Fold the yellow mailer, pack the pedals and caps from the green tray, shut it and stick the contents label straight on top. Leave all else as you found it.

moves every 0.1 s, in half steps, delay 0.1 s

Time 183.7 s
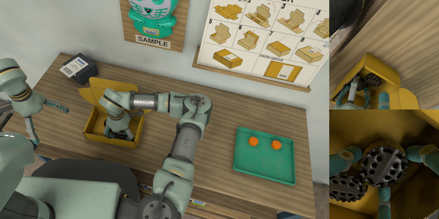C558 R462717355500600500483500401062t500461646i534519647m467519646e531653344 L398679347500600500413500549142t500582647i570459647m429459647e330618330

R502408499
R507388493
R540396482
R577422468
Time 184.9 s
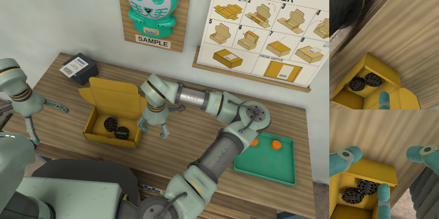C558 R501692349500600500462500408062t500461646i534520647m466519646e566636323 L398679347500600500413500549142t500582647i570459647m429459647e329618330

R633498497500536500500
R633498497500536500500
R633498497499538498500
R631498498499536498500
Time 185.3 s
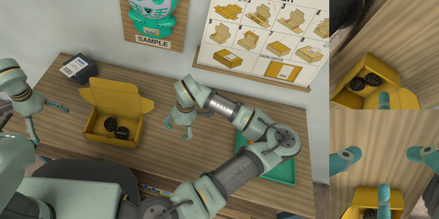C558 R525692349499600500442500419062t500461646i534520647m466519646e580636305 L398679347500600500413500549142t500582647i570459647m429459647e329618330

R631498498499536498500
R631496498502536499500
R633496497502538499500
R633498497502538499500
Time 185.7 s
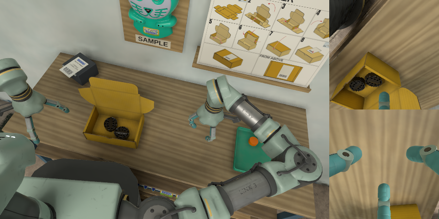C558 R548692349499600500425499433062t500461646i534520647m466519646e586636290 L398679347500600500413500549142t500582647i570459647m429459647e330618330

R631500498499536498500
R631502498499534498500
R629514499499530498500
R627526498502526499500
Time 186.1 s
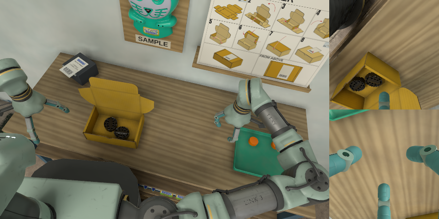C558 R572692349499600500412499452062t500461646i534520647m466519646e589636281 L398679347500600500413500549142t500582647i570459647m429459647e330618330

R624536498502524499500
R619536498502522499500
R598530497501518497500
R568520500501512497500
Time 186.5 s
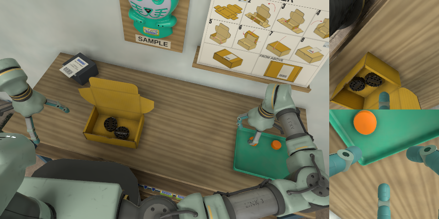C558 R597699349499600500405499467062t500461646i534520647m466519646e590638279 L398679347500600500413500549142t500582647i570459647m429459647e330618330

R535508499
hold
hold
hold
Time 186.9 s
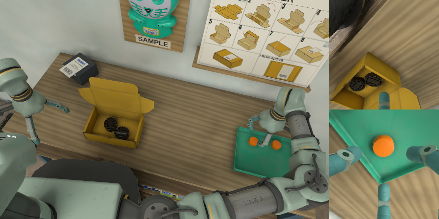C558 R604701349499600500404499471062t500461646i534520647m466519646e589638280 L398679347500600500413500549142t500582647i570459647m429459647e329618330

hold
hold
R494498499
hold
R493496497
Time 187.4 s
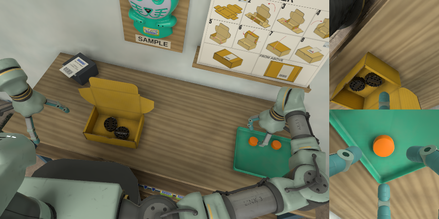C558 R603702349500600500404500471062t500461646i534520647m466519646e589638280 L398679347500600500413500549142t500582647i570459647m429459647e330618330

R496496498
hold
hold
R502532496t500501500i499499500m501500500
R507566496t500509498i489493497m511494497
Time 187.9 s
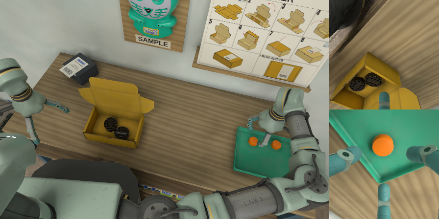C558 R603702349500600500404500471062t500461646i534520647m466519646e590638280 L398679347500600500413500549142t500582647i570459647m429459647e330618330

R508584495t500503500i497498500m503499500
R503572498t500508498i490494497m510494497
R499548498t500499501i503502501m498501501
R496528498
